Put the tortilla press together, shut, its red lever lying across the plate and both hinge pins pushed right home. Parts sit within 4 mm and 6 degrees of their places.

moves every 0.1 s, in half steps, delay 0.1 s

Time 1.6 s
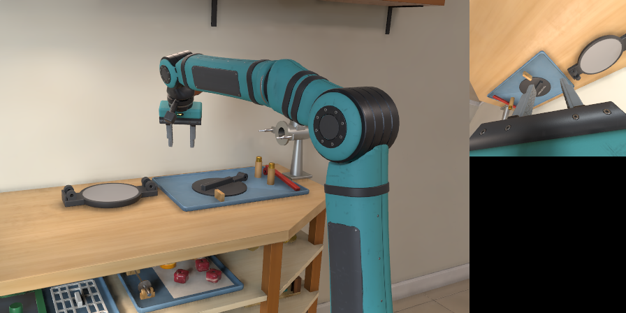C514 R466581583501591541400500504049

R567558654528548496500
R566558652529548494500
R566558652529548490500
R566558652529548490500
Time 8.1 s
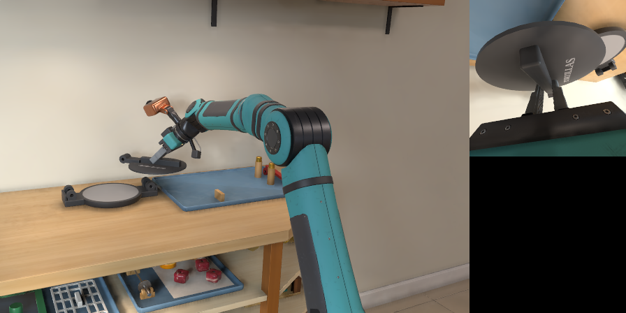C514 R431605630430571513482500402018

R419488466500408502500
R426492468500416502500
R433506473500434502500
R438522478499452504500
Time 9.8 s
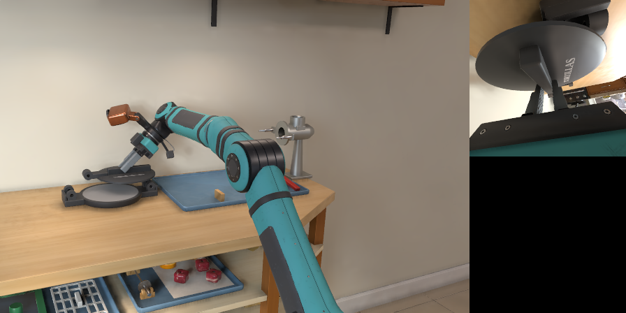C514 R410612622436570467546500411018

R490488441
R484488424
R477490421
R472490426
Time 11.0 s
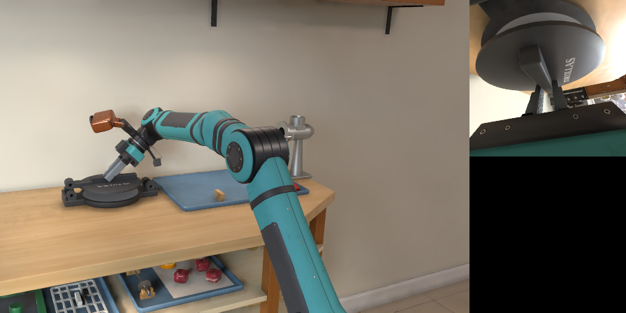C514 R402614604436569467546500411018

R503504495500500500500
R502510498
R502512500
R502516500
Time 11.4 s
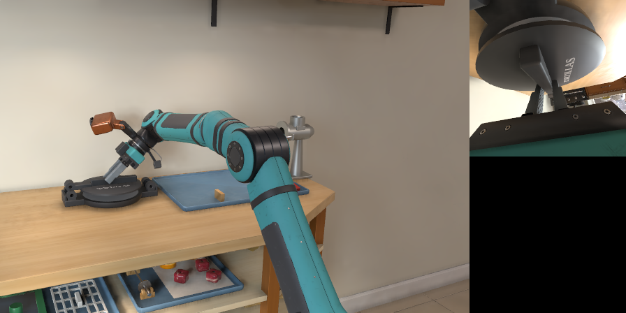C514 R402616604436570467546500411018

R502514500
R502510498
R502504498
R502500498
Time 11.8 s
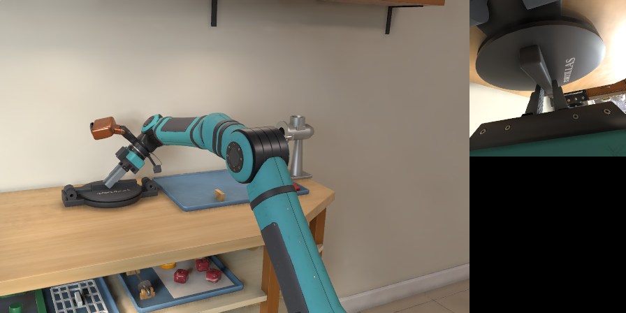C514 R402620604436570467546500411018

hold
hold
hold
hold
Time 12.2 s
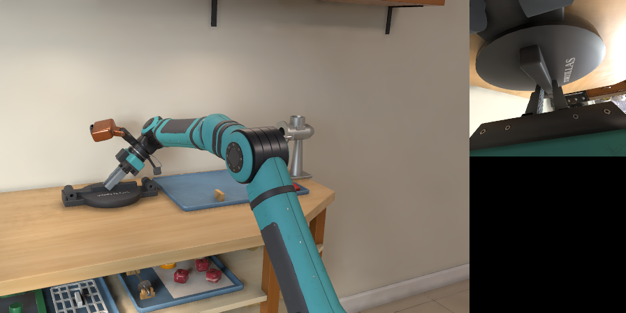C514 R402621604436570467546500411018

R500496498500500500532
hold
R500502498500500500500
hold
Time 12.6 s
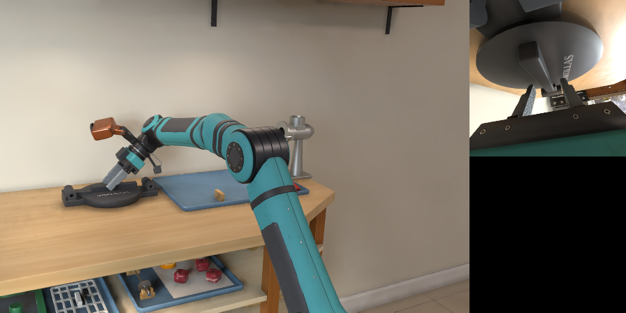C514 R402621604436570467546500411050

hold
hold
R500474498
R502446500
R513408505507502503500
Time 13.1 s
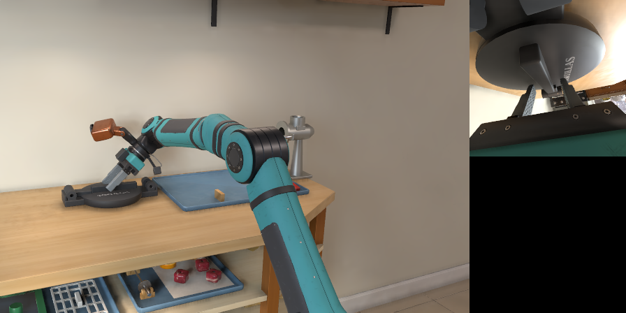C514 R402620604436570467546500411050

R530386518518504507500
R568400543540508514500
R606428568561510518500
R636458586579514516500
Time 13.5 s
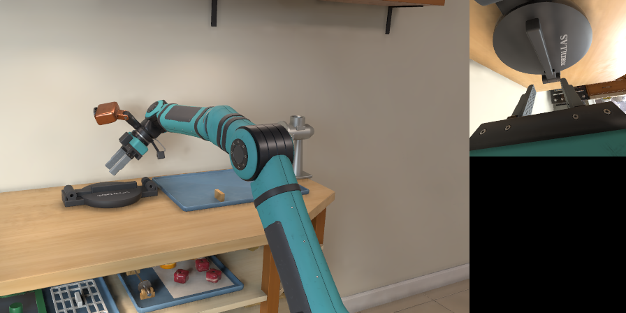C514 R408605608433570477543512411050

R655474596589514508500
R660482600593516493500
R664484599592516481500
R667484598589518467500
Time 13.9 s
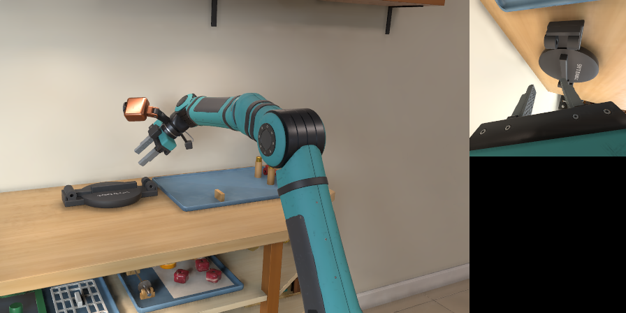C514 R431600623429569514536553423050

R669484597583518456500
R671482595576518443500
R673482595568518435500
R672484591558516427500
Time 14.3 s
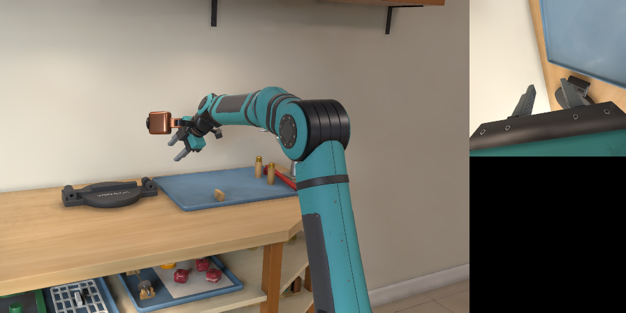C514 R457598638448569550546572448050

R671480587547516421500
R673482585535518413500
R675482584524518409500
R677482584511520406500
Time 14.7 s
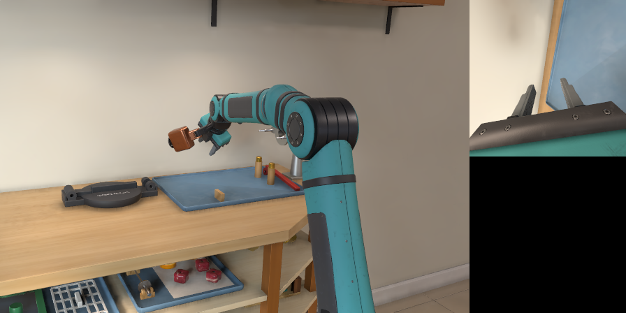C514 R484596652483569570570559460050

R678480581499520406500
R669488575488520413500
R651502569480518424500
R614526558483514446500
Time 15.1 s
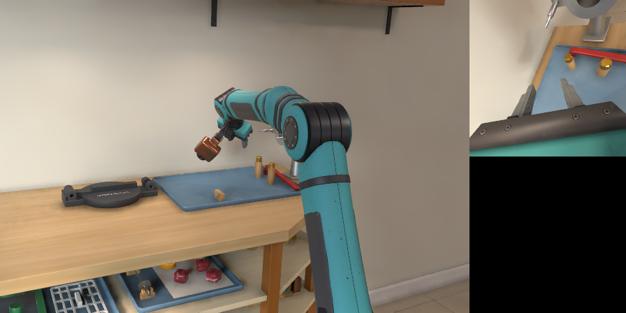C514 R511595664522568570586520453050

R578548549
R542554536495506485500
R523546524
R511530514
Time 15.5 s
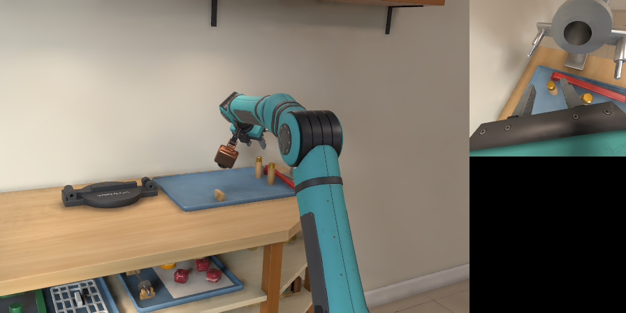C514 R523601672538567564586501448050

hold
hold
hold
hold
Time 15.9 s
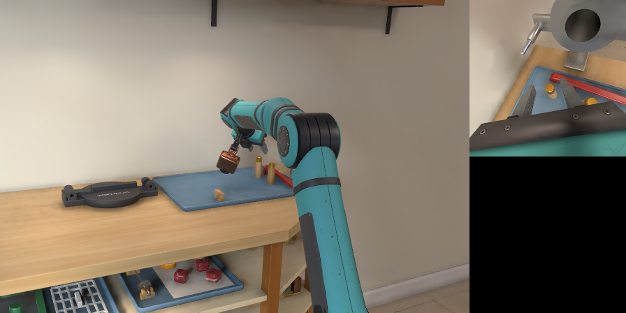C514 R524604674539567563585500448050

R505514503
R508530509
R509544512
R506542511
R506528507
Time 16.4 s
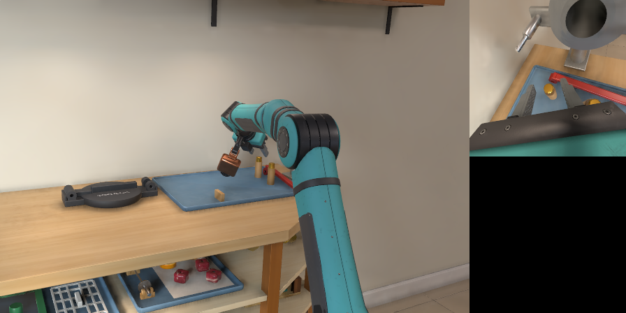C514 R525609675539567563585500448050

R502514502
hold
hold
hold
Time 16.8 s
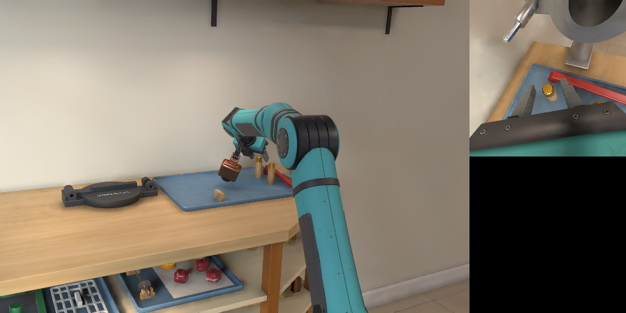C514 R526612676539567563585500448050

hold
R500496498500500500460
R502496498500500500460
R502496498500500500460
R501496496500500500474
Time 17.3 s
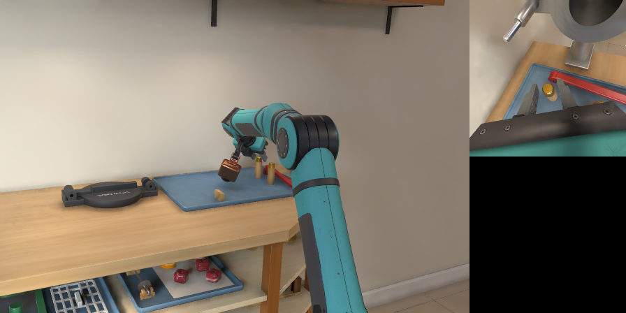C514 R526612676539567563585500448021

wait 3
R500496498
hold
hold
R500474498
R499450496
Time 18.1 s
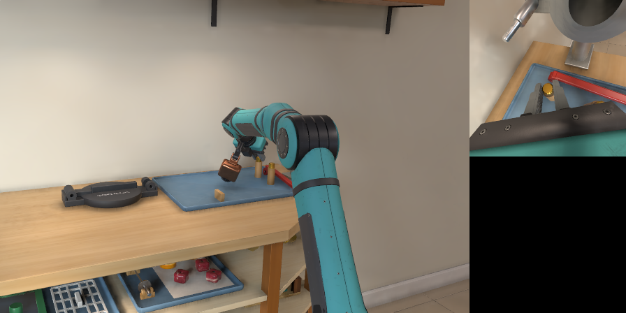C514 R526612676539567563585500448021

R501424496
R501414496
R502422498
R497436495
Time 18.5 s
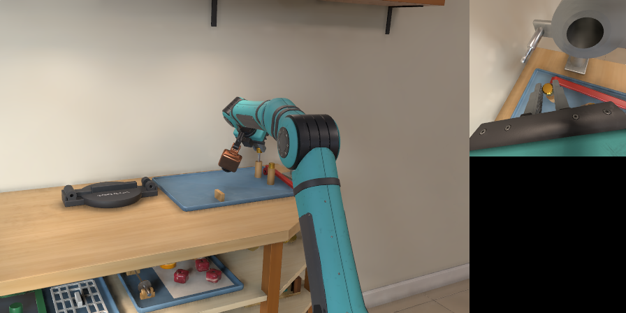C514 R526602676538567563585500448021

R482454481
R460466465502500502500
R428476437506506511500
R400484415511512522500
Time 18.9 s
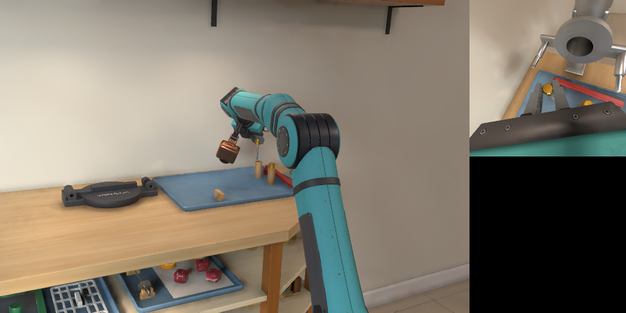C514 R521595672538567564585502447021

R380494394518520539500
R369506382523526552500
R364514379526532564500
R362518378524534568500
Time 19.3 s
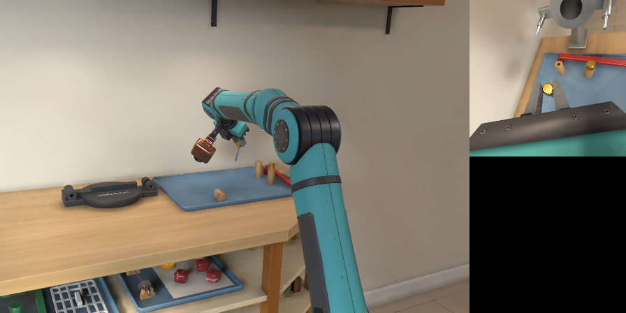C514 R501595656531568567574527439021

R362520376521536571500
R362522376519536574500
R362522376516536574500
R360522376512536575500
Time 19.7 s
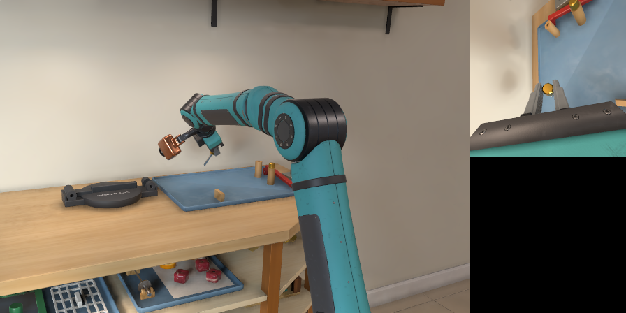C514 R480599637518569570544558432021

R360522376507536574500
R359520374505538574500
R359522374501538573500
R361520374499540574500
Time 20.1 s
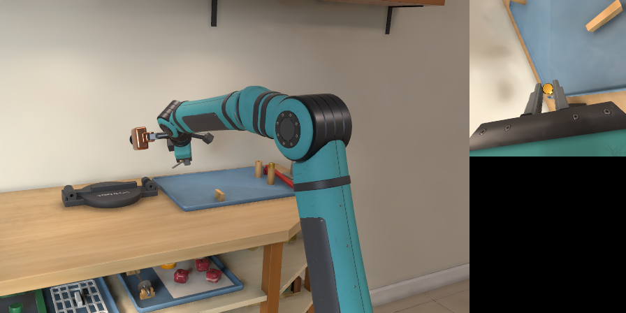C514 R458603618505570571503571430021

R359520374495538575500
R359522374493540573500
R361520374488540572500
R361522374486540570500
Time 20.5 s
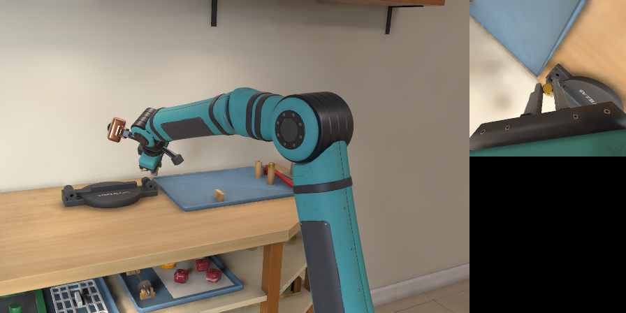C514 R439606601493571570466564431021

R362522376482540571500
R361522374480540570500
R362522376477540568500
R364522377475540565500
